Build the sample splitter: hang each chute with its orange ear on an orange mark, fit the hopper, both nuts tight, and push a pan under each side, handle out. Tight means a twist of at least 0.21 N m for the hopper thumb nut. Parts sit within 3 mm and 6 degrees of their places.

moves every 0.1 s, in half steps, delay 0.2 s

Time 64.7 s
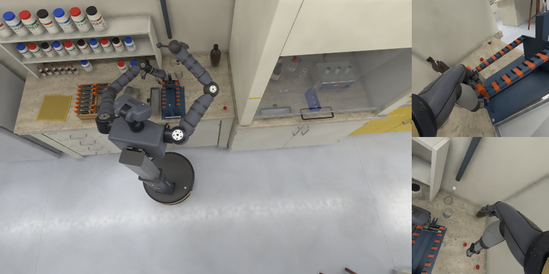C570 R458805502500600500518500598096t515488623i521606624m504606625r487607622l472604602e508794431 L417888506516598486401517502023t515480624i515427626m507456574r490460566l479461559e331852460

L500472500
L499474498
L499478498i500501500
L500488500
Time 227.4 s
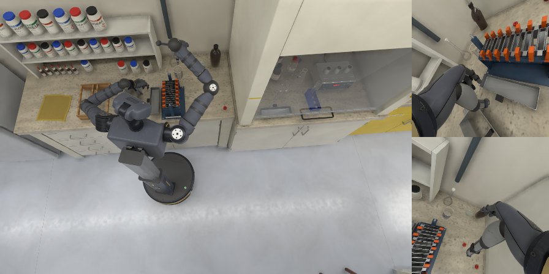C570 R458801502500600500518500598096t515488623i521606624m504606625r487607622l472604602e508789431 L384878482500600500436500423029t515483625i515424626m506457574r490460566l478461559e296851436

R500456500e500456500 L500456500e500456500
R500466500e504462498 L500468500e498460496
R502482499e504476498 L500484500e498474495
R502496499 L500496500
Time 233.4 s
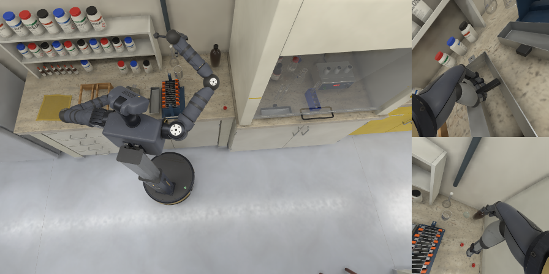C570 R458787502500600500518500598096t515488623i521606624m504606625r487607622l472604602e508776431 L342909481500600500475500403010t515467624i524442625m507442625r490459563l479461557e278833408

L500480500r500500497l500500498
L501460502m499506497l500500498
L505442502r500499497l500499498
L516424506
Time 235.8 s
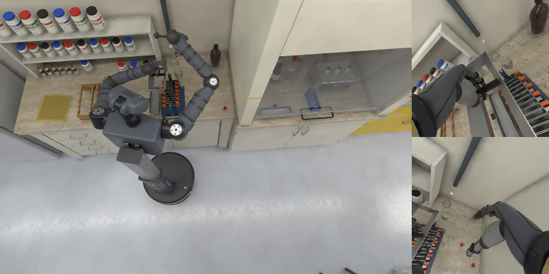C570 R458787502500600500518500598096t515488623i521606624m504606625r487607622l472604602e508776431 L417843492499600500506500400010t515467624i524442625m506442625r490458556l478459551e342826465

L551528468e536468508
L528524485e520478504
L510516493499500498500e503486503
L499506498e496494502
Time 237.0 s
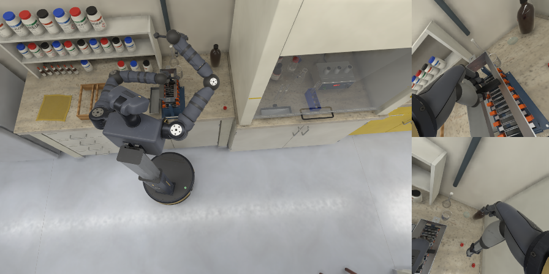C570 R458787502500600500518500598096t515488623i521606624m504606625r487607622l472604602e508776431 L432851482500600500508500400010t515467624i524442625m506442625r490458556l478459551e355816468

hold
L497500499
L496506500500498500500e496492502
L496514500499496498500t502486495i498507498r500499499l500499499e495488502
L496520500e496490502
L497524499e498494501
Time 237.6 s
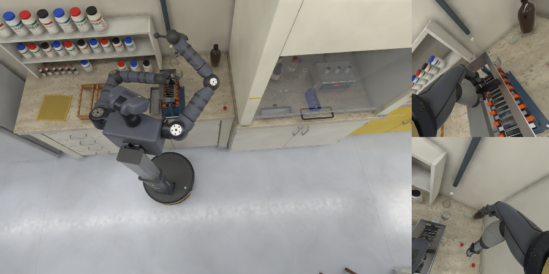C570 R458787502500600500518500598096t515488623i521606624m504606625r487607622l472604602e508776431 L431852483500600500509500400010t515467624i524442625m506442625r490458556l478459551e354815468

L500526500e498494501
L500528500500500500500e498494501
L499528498e500498500
L499528498e497508499
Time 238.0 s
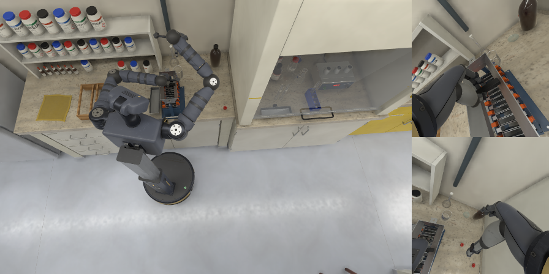C570 R458787502500600500518500598096t515488623i521606624m504606625r487607622l472604602e508776431 L431858483500600500510500401009t516466624i524442626m506442625r490457555l478458551e353814469

L500528500e501512497
L499522498
L500512496t501488497i498510497m499507497
hold
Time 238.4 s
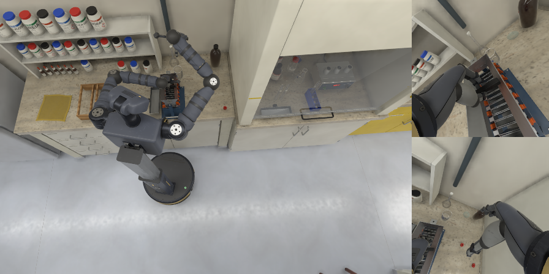C570 R458787502500600500518500598096t515488623i521606624m504606625r487607622l472604602e508776431 L431865483500600499510499401009t516465624i524441626m506441625r490457555l478458551e353815468

hold
hold
Lt502486495i499507497
hold
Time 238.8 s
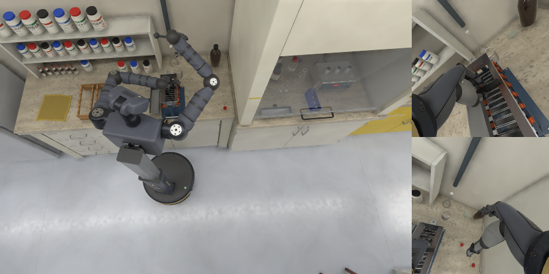C570 R458787502500600500518500598096t515488623i521606624m504606625r487607622l472604602e508776431 L431866483500600500510500401010t515467625i524443626m506442625r490457555l478458551e353816468

L499498498
hold
hold
hold
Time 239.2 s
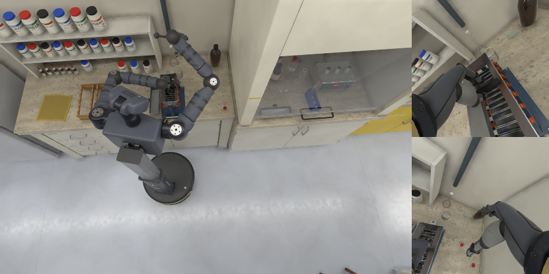C570 R458787502500600500518500598096t515488623i521606624m504606625r487607622l472604602e508776431 L431866483500600499510499401009t516466624i524442626m505442625r490457555l478458551e353816468

L499494498502502499500
L500494496503504497500
L501496497501504497500
L499500498497502499500
L499502498
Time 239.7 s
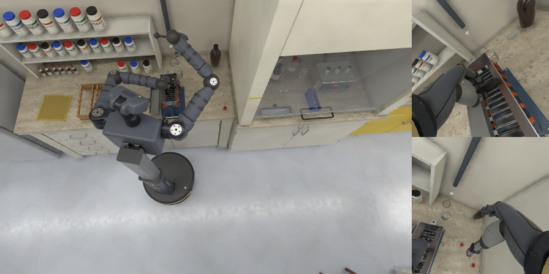C570 R458787502500600500518500598096t515488623i521606624m504606625r487607622l472604602e508776431 L431866482501600500509500400009t516466624i524442626m505442625r490457555l478458551e352816468

L499502498
L502502499498498501500
L501500497
hold
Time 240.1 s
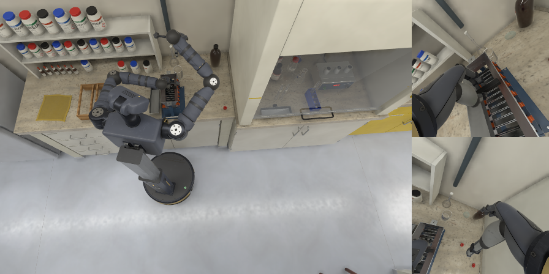C570 R458787502500600500518500598096t515488623i521606624m504606625r487607622l472604602e508776431 L431867482502600499508499400009t516466624i524442626m505442625r490457555l478458551e352817468

L499496498502502499500
hold
L500496500500502500500t500487495i498508497
L500498500
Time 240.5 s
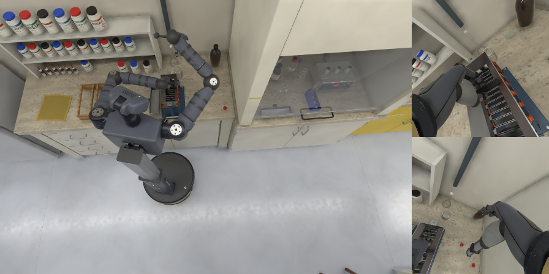C570 R458787502500600500518500598096t515488623i521606624m504606625r487607622l472604602e508776431 L431867482501600499509499400009t516466624i524442626m506442625r490457555l478458551e352817468

L500498500499498498500
hold
L499498498500498500500
L499500498
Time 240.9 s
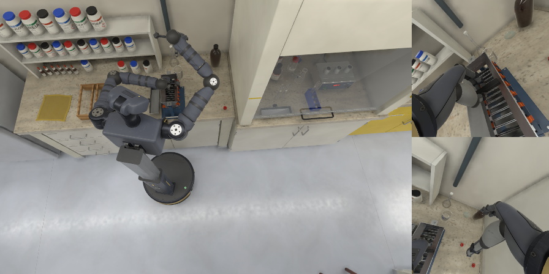C570 R458787502500600500518500598096t515488623i521606624m504606625r487607622l472604602e508776431 L431867482501600499507499400010t515467624i524442625m505442625r490457555l478458551e352817468

L499504498503502501500
L499506498504502500500
L499504498
hold
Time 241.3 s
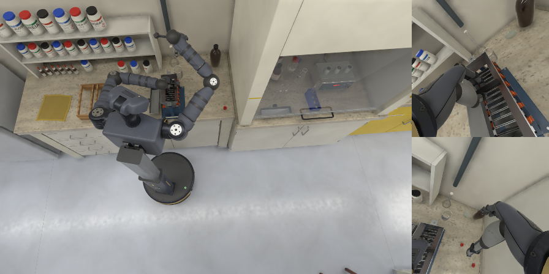C570 R458787502500600500518500598096t515488623i521606624m504606625r487607622l472604602e508776431 L431868482502600500508500400010t515467624i524443625m505442625r490457555l478458551e352817468

hold
hold
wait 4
L499494498
L500486500
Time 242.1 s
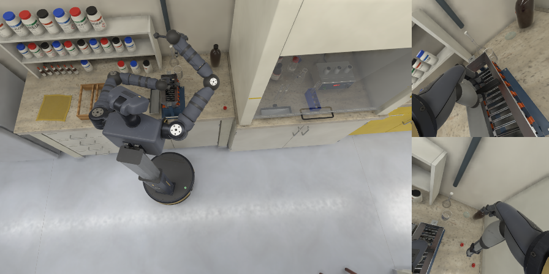C570 R458787502500600500518500598096t515488623i521606624m504606625r487607622l472604602e508776431 L431868482502600501508501400009t515467624i524443625m505442624r490457555l478458551e352817468

L500480500
L500480500
L499486498
hold
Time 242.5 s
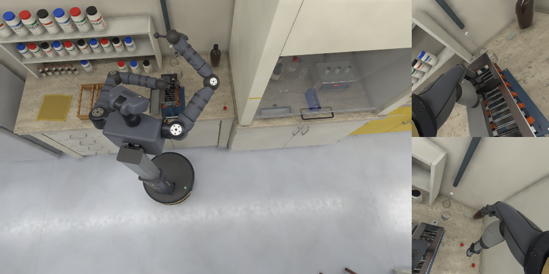C570 R458787502500600500518500598096t515488623i521606624m504606625r487607622l472604602e508776431 L431866482502600501508501400009t515467624i524443625m505442625r490457555l478458551e352817468

hold
hold
hold
hold
hold
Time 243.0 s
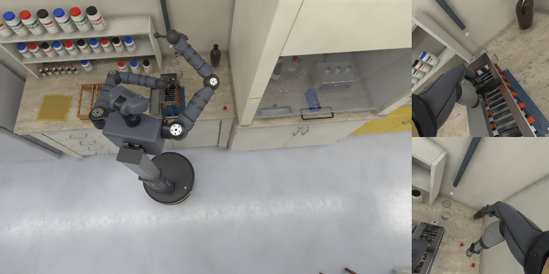C570 R458787502500600500518500598096t515488623i521606624m504606625r487607622l472604602e508776431 L431865482502600501508501400009t515467624i524443625m505442625r490457555l478458551e352816468

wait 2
L502502499501498502500
L503508501501496502500
L503508501498496501500
L500504500
L500502500498500501500
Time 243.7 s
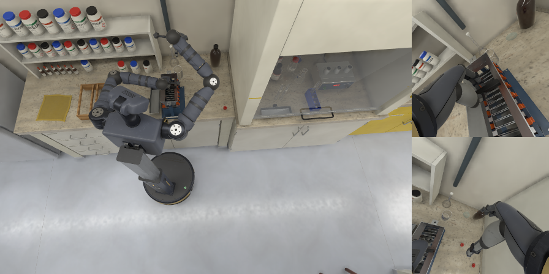C570 R458787502500600500518500598096t515488623i521606624m504606625r487607622l472604602e508776431 L431866483501600501509501400009t515467624i524443625m505442625r490457555l478458551e353817468

L499502498
L499500498500498500500
L499498498
L501498497
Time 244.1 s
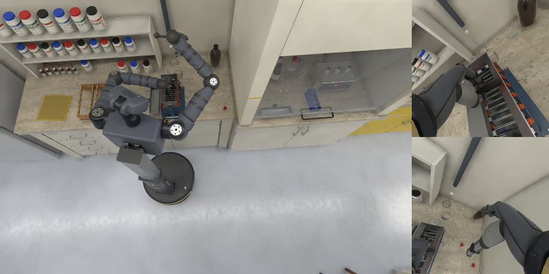C570 R458787502500600500518500598096t515488623i521606624m504606625r487607622l472604602e508776431 L431867483500600500510500401009t515467624i524443625m505442625r490457555l478458551e353817468

L501498497500502500500
L499498498500504500500
L498496501500504500500
hold
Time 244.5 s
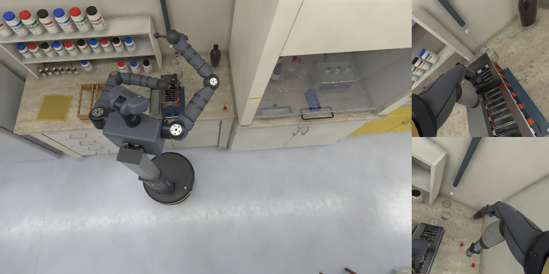C570 R458787502500600500518500598096t515488623i521606624m504606625r487607622l472604602e508776431 L432867483500600500511500401009t515467624i524443625m505442625r490457555l478458551e354818468

L501496502500498500500
L500498500500496500500
hold
L501502497e501494502
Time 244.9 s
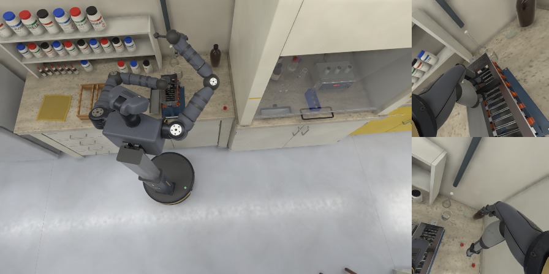C570 R458787502500600500518500598096t515488623i521606624m504606625r487607622l472604602e508776431 L431867483500600500509500400009t515467624i524443625m505442625r490457555l478458551e353817468

L501504497502502499500
L499504498504502500500
L498504496
hold
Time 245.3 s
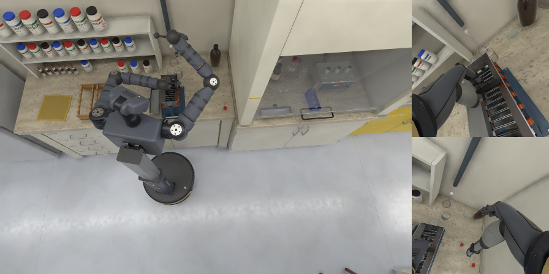C570 R458787502500600500518500598096t515488623i521606624m504606625r487607622l472604602e508776431 L432868483500600500510500401009t515467624i524443625m505442625r490457555l478458551e354817468

hold
hold
hold
hold
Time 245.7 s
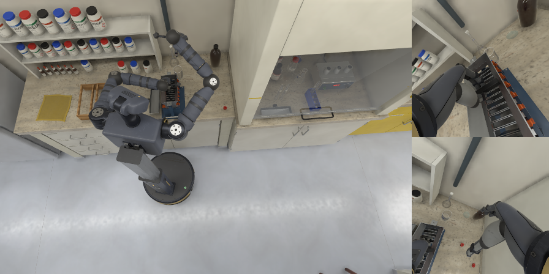C570 R458787502500600500518500598096t515488623i521606624m504606625r487607622l472604602e508776431 L431869483500600502510502401009t515467624i524443625m505442625r490457555l478458551e354817468

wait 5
L499498498
hold
hold
hold
L501500497
hold
hold
L504498498500498500500
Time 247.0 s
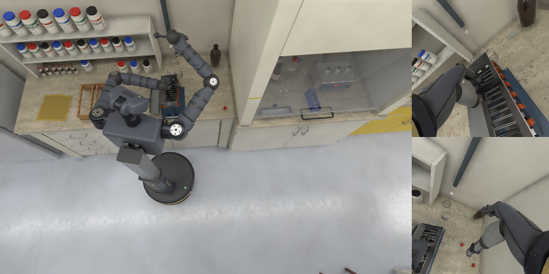C570 R458787502500600500518500598096t515488623i521606624m504606625r487607622l472604602e508776431 L431869483500600502510502401009t514466623i524443625m505442625r490457555l478458551e353817468

hold
L502498499
L500500500500502500500
L499500498
hold
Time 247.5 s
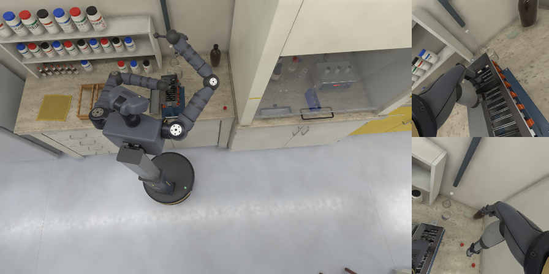C570 R458787502500600500518500598096t515488623i521606624m504606625r487607622l472604602e508776431 L432869483500600502511502401009t514466623i524443625m505442625r490457555l478458551e354818468

hold
Lt502487497
hold
hold
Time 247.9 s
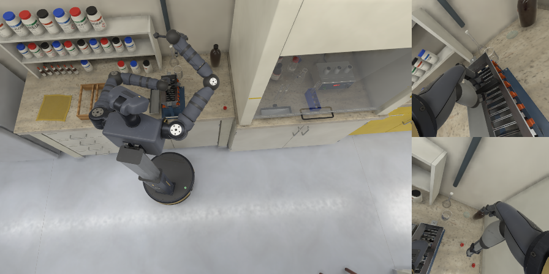C570 R458787502500600500518500598096t515488623i521606624m504606625r487607622l472604602e508776431 L431869483501600502510502401009t514466623i524443625m505442625r490457555l478458551e353818468

hold
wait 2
L502494499
L502488499
L502482499
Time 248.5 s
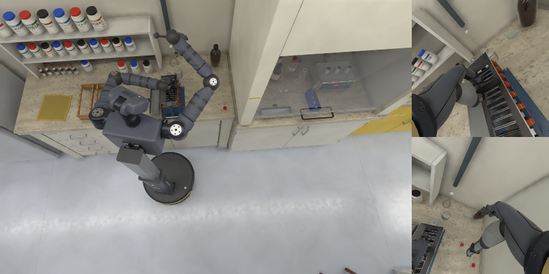C570 R458787502500600500518500598096t515488623i521606624m504606625r487607622l472604602e508776431 L431869482501600502510502401009t515466624i524442625m505442625r490457555l478458551e353818468

L499480498
L499480498
L497484499
L500490500
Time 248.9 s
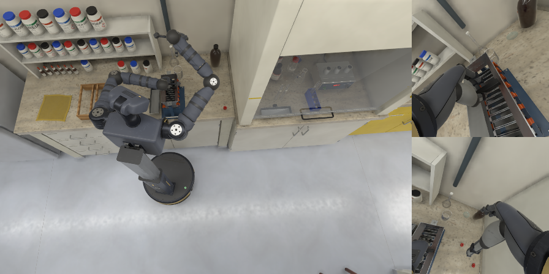C570 R458787502500600500518500598096t515488623i521606624m504606625r487607622l472604602e508776431 L432866482500600502510502401010t515466624i524442625m505442625r490457555l478458551e354817468

hold
hold
hold
hold
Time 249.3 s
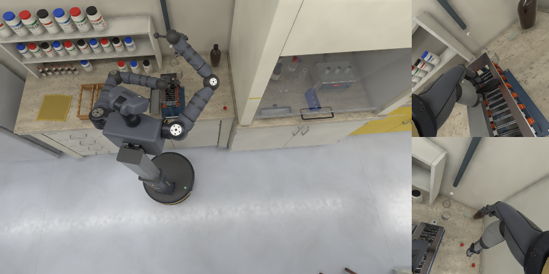C570 R458787502500600500518500598096t515488623i521606624m504606625r487607622l472604602e508776431 L432865482500600502510502401010t515467624i524442625m505442625r490457555l478458551e354816468

hold
hold
hold
hold
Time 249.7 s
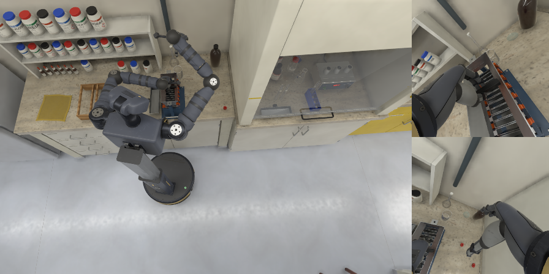C570 R458787502500600500518500598096t515488623i521606624m504606625r487607622l472604602e508776431 L432865482500600502510502401010t515467624i524442625m505442625r490457555l478458551e354816468

L497502499499500503500
L498506501497502503500
L500506500497502503500
L500502500496500502500
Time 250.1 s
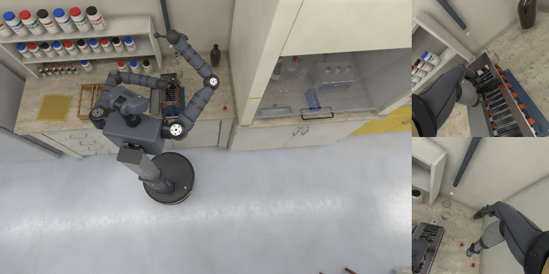C570 R458787502500600500518500598096t515488623i521606624m504606625r487607622l472604602e508776431 L431865483500600501510501401010t515467624i524442625m505442625r490457555l478458551e354816468

L499502498
L500502500
L499502498500498500500
L499500498500496500500
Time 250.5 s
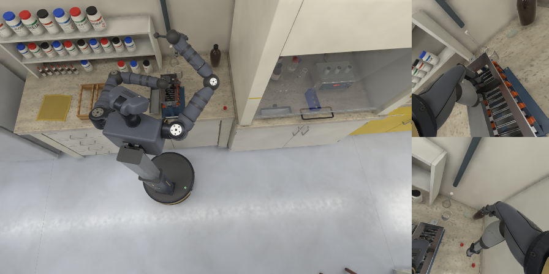C570 R458787502500600500518500598096t515488623i521606624m504606625r487607622l472604602e508776431 L431866483498600499509499400010t515467624i524442625m505442625r490457555l478458551e354816468

L499498498500498500500
L501496497500502500500
L499496498500506500500
L498496501
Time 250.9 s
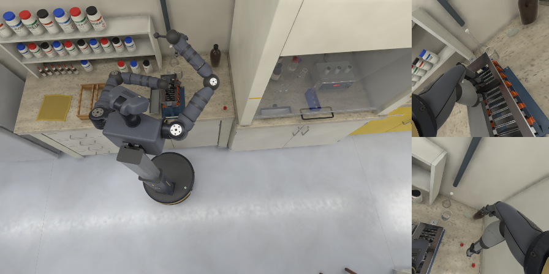C570 R458787502500600500518500598096t515488623i521606624m504606625r487607622l472604602e508776431 L431867482498600499511499401010t515467624i524442625m505442625r490457555l478458551e354817468

hold
L501496502499498498500
L500498500500496500500
L499500498500496500500
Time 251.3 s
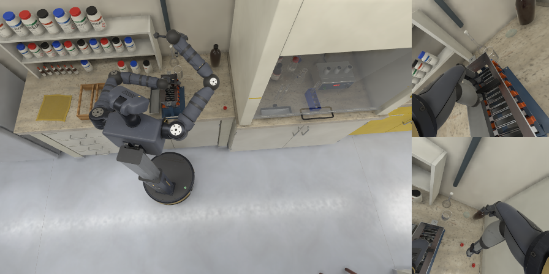C570 R458787502500600500518500598096t515488623i521606624m504606625r487607622l472604602e508776431 L431867483498600499508499400010t515467624i524442625m505442625r490457555l478458551e354817468

L501502497502500499500
L501504497504502500500
L499504498
L499504498
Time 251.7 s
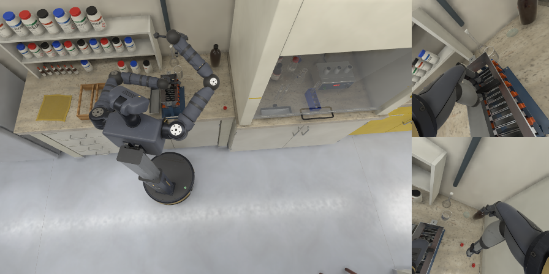C570 R458787502500600500518500598096t515488623i521606624m504606625r487607622l472604602e508776431 L431867483499600499510499401010t515467624i524442625m505442625r490457555l478458551e354817468

L499500498502500499500
hold
hold
hold
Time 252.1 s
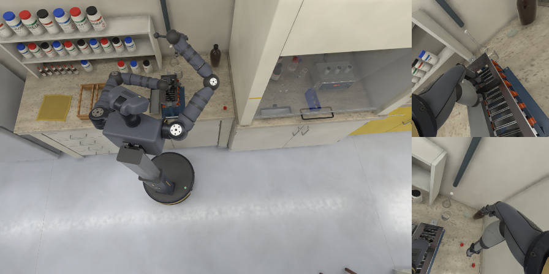C570 R458787502500600500518500598096t515488623i521606624m504606625r487607622l472604602e508776431 L431869483498600501509501400010t515467624i524442625m505442625r490457555l478458551e354818468

hold
hold
hold
L500502500
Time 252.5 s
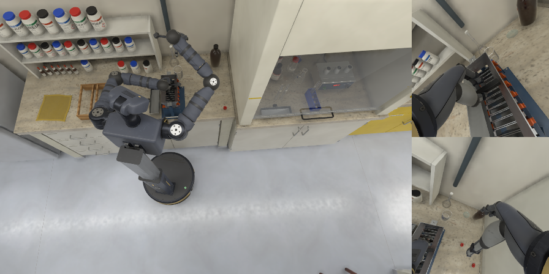C570 R458787502500600500518500598096t515488623i521606624m504606625r487607622l472604602e508776431 L431869483498600501509501400010t515467624i524442625m505442625r490457555l478458551e354818468

L500508500
L501512497e500500500
L501512497
L499510498
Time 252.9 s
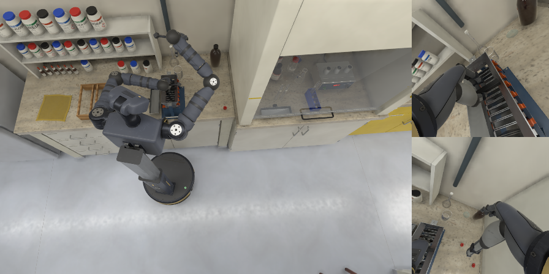C570 R458787502500600500518500598096t515488623i521606624m504606625r487607622l472604602e508776431 L431869483498600501509501400010t515467624i524442625m505442625r490457555l478458551e354818468

L499508498t501486495m501506497
L499504498
L500500500
hold
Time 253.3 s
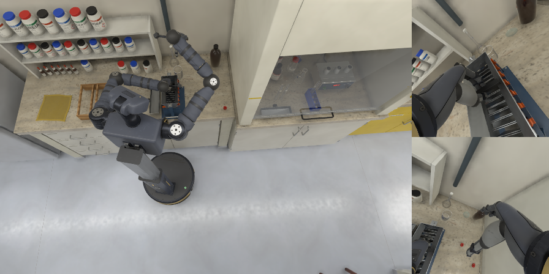C570 R458787502500600500518500598096t515488623i521606624m504606625r487607622l472604602e508776431 L431872483498600501509501400010t515467624i524442625m506442625r490457555l478458551e354819467

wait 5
Ri501500500r500492501l500499501
Ri502500500m501500500r500462496l502480507
Rm502500500r502438471l505448498
Ri502500500m502500500r502448450l507439471
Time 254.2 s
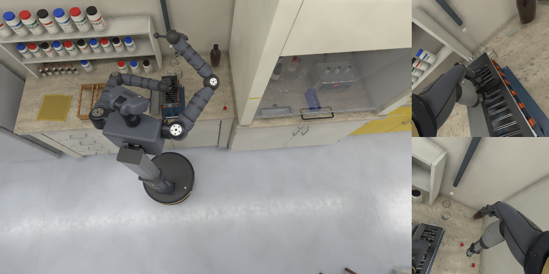C570 R458787502500600500518500598096t515488623i521606624m504606625r487605622l472604602e508776431 L431873483498600501509502400009t515466624i524442625m507442625r490457555l478458551e354819467

Rr503476452l505461452
Rl502488465
Rl500500484
hold
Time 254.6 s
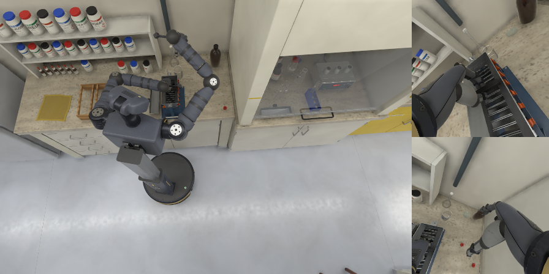C570 R458787502500600500518500598096t515488623i524605624m506606625r490540575l479538577e508776431 L431873483498600501509501400009t515466624i524442625m507442625r490457555l478458551e354819467

R504504498500502500500t500508501i500489501m500492500r500500499l500501497 L499500498t501493498i499504499m499503499
R509514496500506500500t500512501i500485501m500488500 Lt501500500i500501500m500501500
R520530491500514500500t500513501i500487500m500488500 L500494500t500501500i500499500m500499500
R533550485500524500500t500512500i500489500m500488500 L500486500t500502500i500497500m500497500
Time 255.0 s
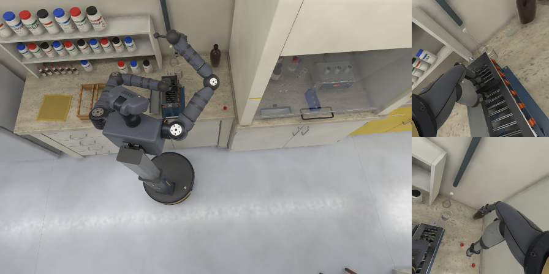C570 R458787502500600500518500598096t515488623i524605625m506606625r490540567l478538561e508776431 L431873483498600501509502400009t515467624i524442625m507442625r490457555l478458551e354819467

R545570479500534500500t500513500i500488500m500488500 L499470498t500503500i500496500m500496500
R558590473500542500500t500512500i500488500m500488500 L495450498t500507500i500491500m500492500r500501502l500501501
R565600470500548500500t500510500i500495500m500489500 L477438497500506500500t500515500i500484500m500484500r500502506l501503503
R567606469500550500500t500503500i500497500m500495500 L451436494500514500500t500512500i500486500r500501504l501502506e440460508
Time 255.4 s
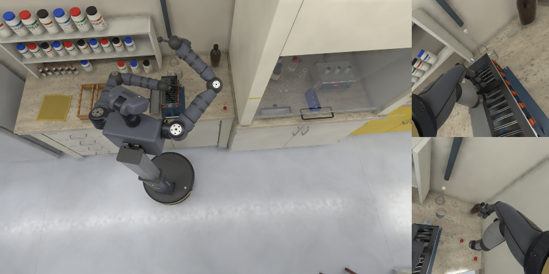C570 R465797499500600500534500594064t515507624i524584626m506587625r490540566l478539560e514781428 L431870482499600501509501400016t515470624i524439626m507439625r490457555l478458551e354818468

R565606470500550500500t500503500m500496500e534532469 L424440493497522499500r500502504l501501504e409456502
R565606468497550499500i500498500e529528471 L408442491497526499500r500501505
R565604468497552499500t501510499i499494499m500494499r500501498l501500498e524536476 L410450491497524499500l500500502
R567606469500552500500t500502500i500498500m500498500r499500500l501500500 L425458490497520499500r500499503
